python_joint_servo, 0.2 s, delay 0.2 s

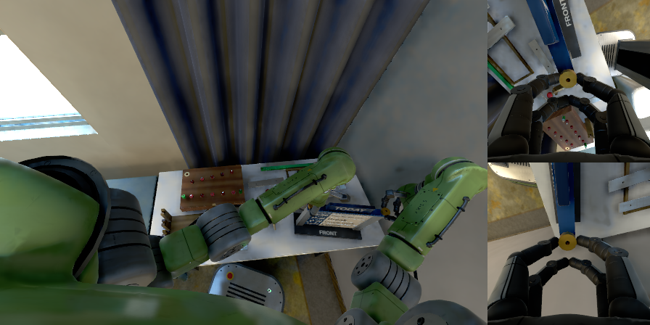R joints 27 -5 55 63 119 149 81, 471 -395 231, 0 0 -100, 98 19 0, 23, tips 17 -20 146, 18 19 146, -18 7 142, -18 -7 142. L joints -43 -8 76 35 47 -130 84, 411 -115 231, 0 0 -100, -99 12 0, 17, tips 19 15 146, 18 -18 146, -18 -4 142, -18 5 142. Torso joints 837. Base. Camera 101 19 890, 52 17 -84, 31 -95 0
right.servo_j([0.468, -0.080, 0.958, 1.104, 2.076, 2.605, 1.419])
right.gripper.move(0.023)
right.move_thumb(0.017, -0.020, 0.146)
right.move_index(0.018, 0.019, 0.146)
right.move_middle(-0.018, 0.007, 0.142)
right.move_ring(-0.018, -0.007, 0.142)
left.servo_j([-0.759, -0.135, 1.325, 0.619, 0.821, -2.274, 1.462])
left.gripper.move(0.017)
left.move_thumb(0.019, 0.015, 0.146)
left.move_index(0.018, -0.018, 0.146)
left.move_middle(-0.018, -0.004, 0.142)
left.move_ring(-0.018, 0.005, 0.142)
torso.move(0.837)
base.move(0.000, 0.000, 0.000)

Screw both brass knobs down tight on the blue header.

right.servo_j([0.468, -0.079, 0.958, 1.103, 2.077, 2.606, 1.420])
right.gripper.move(0.035)
right.move_thumb(0.019, -0.026, 0.145)
right.move_index(0.018, 0.025, 0.146)
right.move_middle(-0.018, 0.022, 0.145)
right.move_ring(-0.018, -0.022, 0.145)
left.servo_j([-0.759, -0.135, 1.326, 0.620, 0.827, -2.276, 1.453])
left.gripper.move(0.016)
left.move_thumb(0.020, 0.017, 0.146)
left.move_index(0.018, -0.019, 0.147)
left.move_middle(-0.018, -0.005, 0.142)
left.move_ring(-0.018, 0.006, 0.143)
